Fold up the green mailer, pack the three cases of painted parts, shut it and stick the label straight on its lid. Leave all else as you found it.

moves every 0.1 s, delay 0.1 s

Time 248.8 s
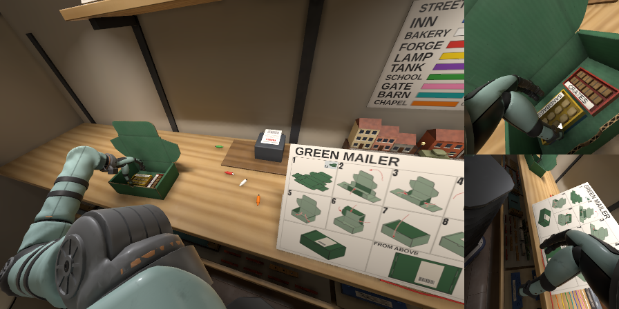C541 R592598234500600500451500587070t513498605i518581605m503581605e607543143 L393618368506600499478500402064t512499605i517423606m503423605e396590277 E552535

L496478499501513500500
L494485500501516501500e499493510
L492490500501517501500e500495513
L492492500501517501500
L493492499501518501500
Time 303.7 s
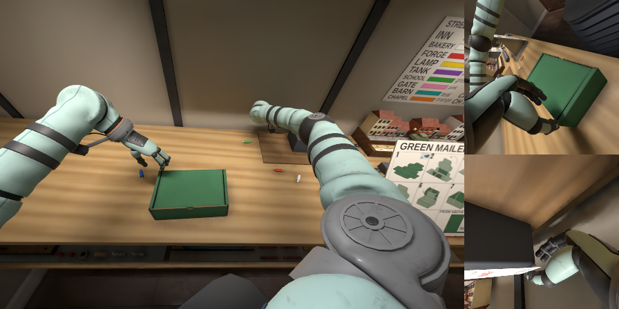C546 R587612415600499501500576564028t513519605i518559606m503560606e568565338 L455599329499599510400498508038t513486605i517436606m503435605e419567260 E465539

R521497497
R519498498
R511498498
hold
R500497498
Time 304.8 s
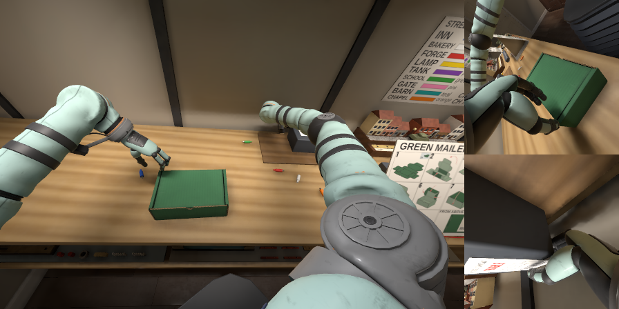C546 R594611415600499501500576564017t513525605i518554606m504554606e572564337 L455599329499599510400498508038t513486605i517436606m503435605e419567260 E465539

R499495500t500505500i500494500m500494500
Rt500505500i500494500m500493500
R500496499t500505500i500494500m500493500
R500495499t500505500i500494500m500493499
R500495500t500502499m500498499
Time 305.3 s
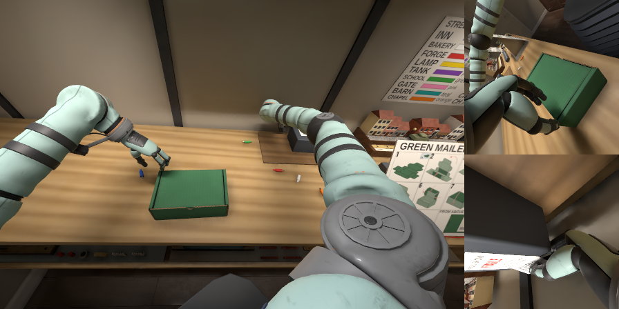C546 R594610416600499501500577564003t513530605i518546606m504545606e572564337 L455599329499599510400498508038t513486605i517436606m503435605e419567260 E465539

R500496500t500507498i500496498m500498498
Rt501512496i499494497m500498498
Rt502516494i499493496m500496498
Rm500495498
Rt501515494i500494497m500494497
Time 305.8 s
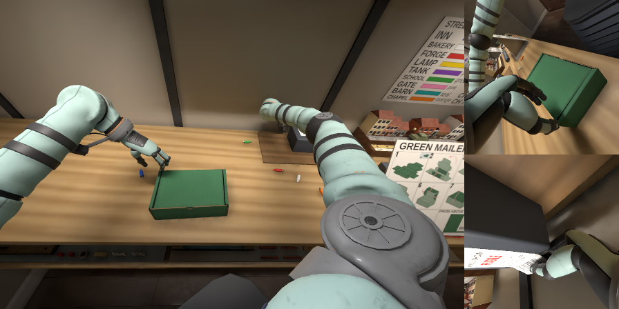C546 R594609417600499501500576564000t513532604i517540604m503544605e571564338 L455599330499599510400498508038t513486605i517436606m503435605e419567260 E465539

hold
hold
R499489496
R499479493
R499475489
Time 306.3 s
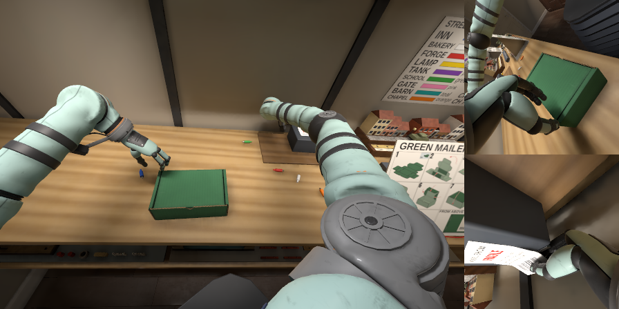C546 R594607416600499501500577564000t513533604i518540604m503543605e572563337 L455599330499599510400498508038t513486605i517436606m503435605e419567260 E465539

R499473487
R500470486
R500468486e512481496
R500466488e509480496
R500466490
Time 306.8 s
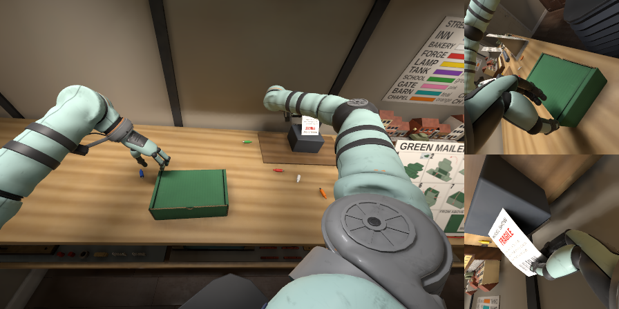C546 R594590410600499502499576565000t513533604i518541604m503542604e584550334 L455599329499599510400498508038t513486605i517436606m503435605e418567260 E465539

R500478494i498492497m501497499
R500491497
Rt500511496i499493497
Rt500509497i500494497m500498499
R496498498500498501500 L498498497500499500500
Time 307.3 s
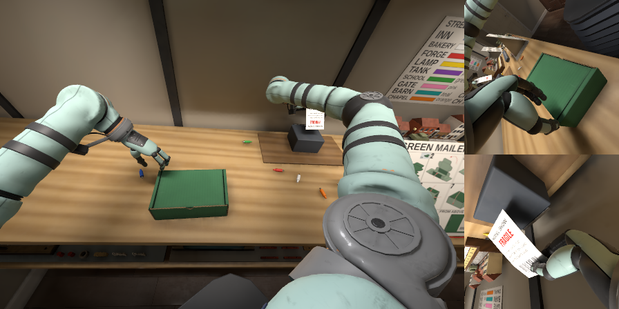C546 R594585408600499501500576564000t513533604i517541604m504542605e585547333 L455599329499599510400498508038t513486605i517436606m503435605e419567260 E465539

R477497500498488505500 L487498492499496500500
R456495503496477509500 L475498487498492499500
R447495502495472511500t501510496 L469498484498490499500
R446495501494471511500t501512496i500493497 L468499484498490499500
R446496499493471510500t501513495i500492496m501497499 L469499485497490499500
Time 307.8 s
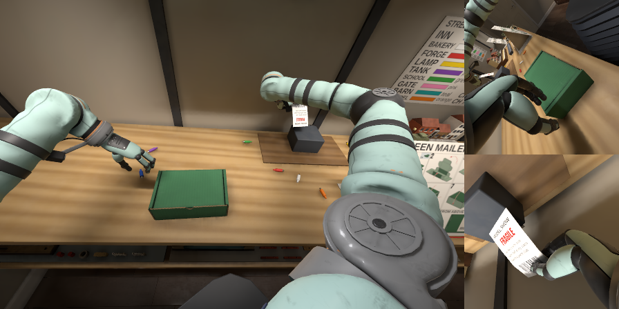C546 R575584411593513534469578554000t513533604i516541604m503543605e588544331 L444599324499600508400499496038t513486605i517436606m503435605e411569254 E465539

R446497496493471509500t501513495i500491496 L470499486497490499500
R446498492492470508500 L470499486497490499500
R446498488492470507500 L470498485497490500500
R447497484492470506500 L469498485497489500500
R448497481492469504500 L471498486497490499500
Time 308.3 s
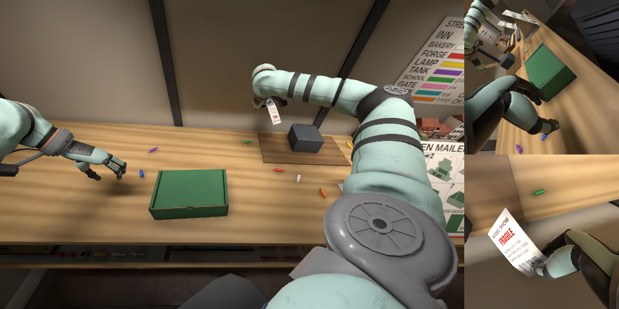C546 R544585408559533574438577515000t513533604i517541604m504543605e589542330 L428599317499600502403500477038t513486605i517436606m503435605e400570243 E465539

R450498478492469502500 L483499490
R452499475492469501500 L495499496
R454500473493469501500e495499504
R456500471495469500500 L501498499500499500500
R459500469497468499500 L500499498
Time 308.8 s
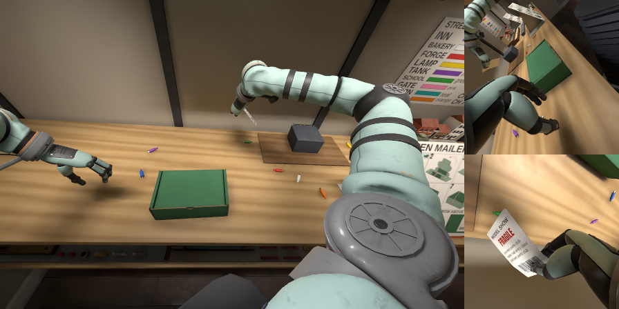C546 R517585396509545589441574468000t513533604i517541604m504543605e588542331 L422599314500600500405500470038t513486605i517436606m503435605e397570239 E465539

R461501467498468498500
R462501467499468498500
R464502467500468499500
R467503467501468500500
R468503466503468500500
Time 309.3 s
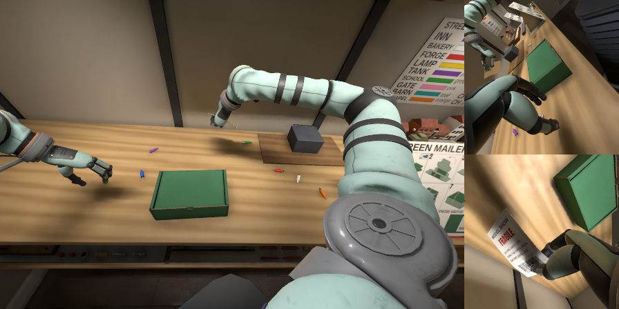C546 R495587379460547578472575440000t513533604i517541604m504543605e585544333 L422600314500600500405500469038t513486605i517436606m503435605e397570239 E465539

R469503465504469501500
R470504465505469502500
R471504464505469504500e491512505
R473504463505469506500e489513505
R475505461505470507500 L500498499
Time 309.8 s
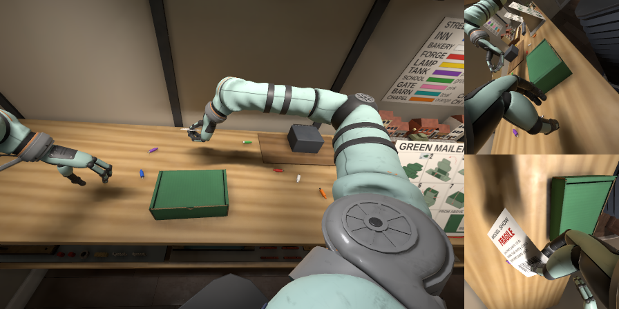C546 R476589356417537541508581442000t513533604i517541604m504543605e579551336 L422599314500600500405500469038t513486605i517436606m503435605e397570238 E465539

R477505460505470508500
R479505459504470509500
R481505457503470510500
R485506456502471511500
R488506455501471511500e486538498
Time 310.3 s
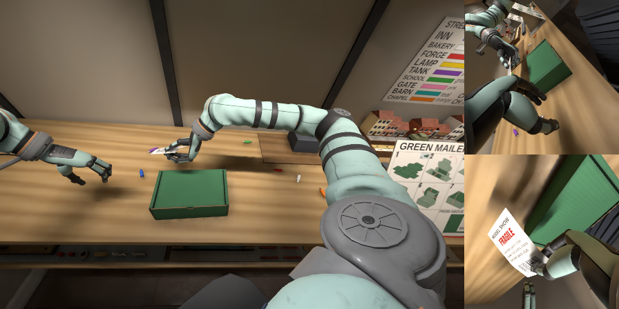C546 R465592334403522496521587455000t513533604i517541604m504543605e575561337 L422599314500600500405500469038t513486605i517436606m503435605e397569239 E465539

R490506453500470511500e481553493
R492506456499472511500t501511496e474568484
R496503473499484508500t502513495e481550485
R499500491500495503500e492519493
Rt501508497i500493497m499499499
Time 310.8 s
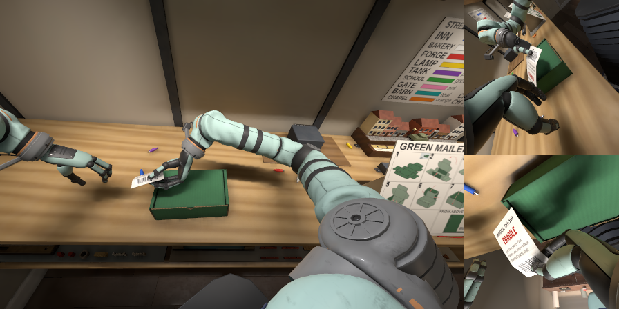C546 R461595314411505456523590464000t513533604i517541604m504543605e566587332 L422599314500600500405500469038t513486605i517436606m503435605e397569239 E465539

hold
hold
Ri500494497
R500499500
hold
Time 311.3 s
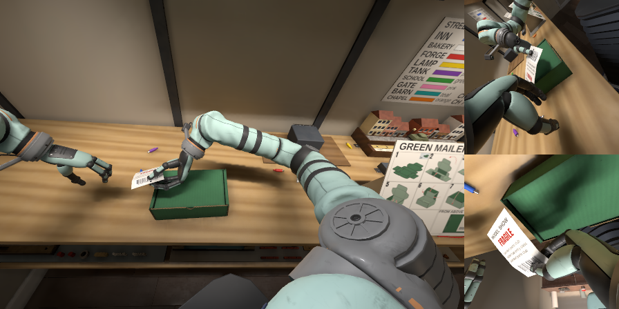C546 R461595314411505455523590464000t513532604i518540604m503543605e565588332 L422599314500600500405500469038t513486605i517436606m503435605e397570239 E465539

hold
hold
B500501496
B498504485
B496508469
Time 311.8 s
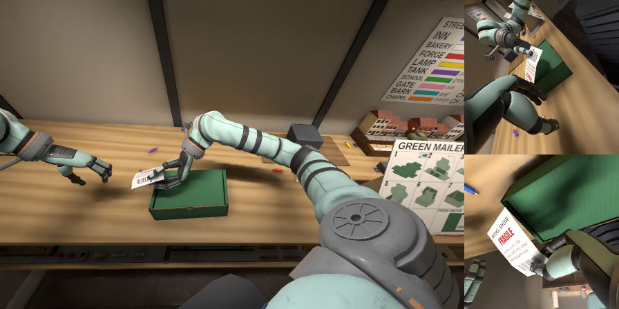C546 R461595314411505455523590464000t513532604i518540604m503543605e565588332 L422599314500600500405500469038t513486605i517436606m503435605e397570238 E465539

R501498498 B494512454
B493515443
B492517435
B492518432
B492518435
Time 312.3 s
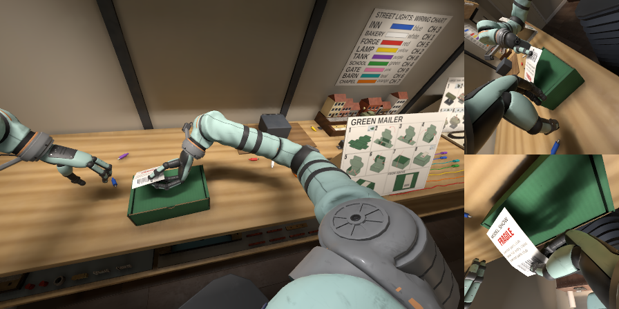C546 R461595314411505455523591464000t513532604i518540604m503543605e563587334 L422599314500600500405500469038t513486605i517436606m503435605e397570237 E465539

B493516442
B494512453
B496508467
B498504483
hold
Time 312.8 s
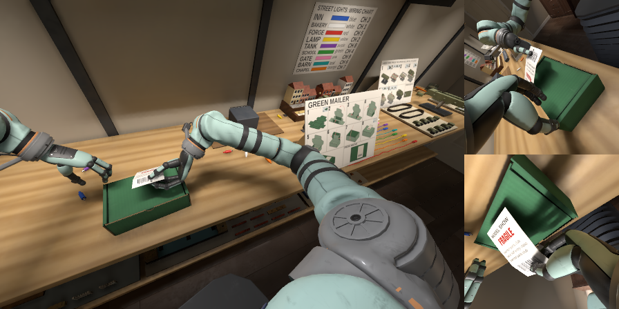C546 R461595315411506455523591465000t513532604i518540604m503543605e565588333 L422599314500600500405500469038t513486605i517436606m503435605e397570239 E465539

hold
hold
hold
R498505499500498500500e491515494
R495512501500497501500e484528487
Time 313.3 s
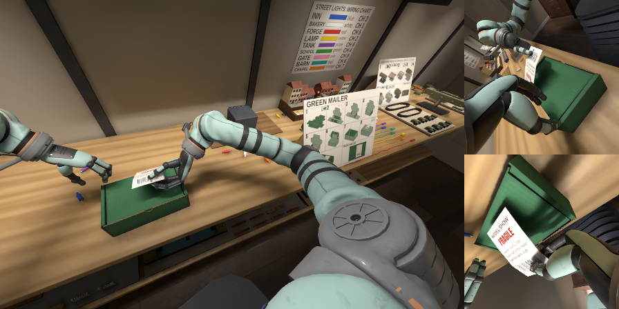C546 R461596315411505454524591465000t513532604i518540604m503543605e564590331 L422599314500600500405500469038t513486605i517436606m503435605e397570239 E465539

R495513502500497501500t501509497i498493497e484527486
R497511501499498500500e487520489
R499508499497499498500e491513492
R501506498494500497500e493508495 L502499499
R501504497490500495500e493507495 L507501502
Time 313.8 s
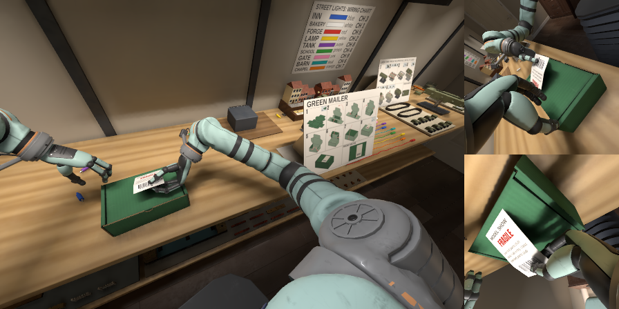C546 R460602315413504451526589462000t513533604i516541604m503543605e559599326 L422599314500600500405500469038t513486605i517436606m503435605e397570239 E465539

R501504496487500493500e491508495 L513503505
R501503497486500492500e490507495 L515503506
R501503498486500492500e490507495 L516504506
R501503498486500493500e490506495 L516504506
R501503498487500493500e490506495 L515504505
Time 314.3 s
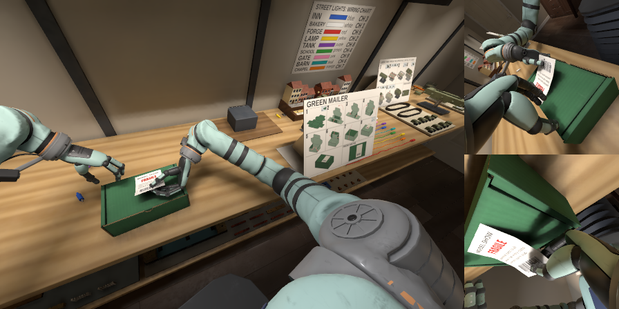C546 R460605314414504450537572442000t513532604i516541604m503543605e555603323 L429602318500600500405500469038t513486605i517436606m503435605e400571242 E465539

R501501498492500496500 L509502503
hold
hold
L500498498
hold
Rt500508498m501499500
